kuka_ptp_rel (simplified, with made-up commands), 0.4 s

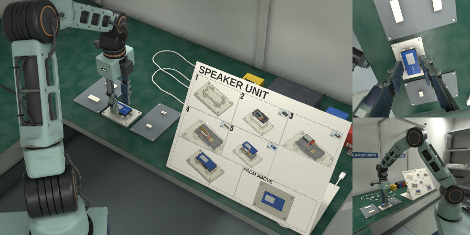R joints -8 29 -30 102 18 54 100, 498 -129 49, 0 0 -100, 77 -64 0, 39. Torso joints 233. Base. Camera -817 -243 1179, 74 -3 -67, -6 -100 -2

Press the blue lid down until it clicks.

PTP_REL {A1 -0.09, A2 -0.22, A3 -0.09, A4 -0.10, A5 -0.15, A6 0.30, A7 0.12}
GRIP(0.3)
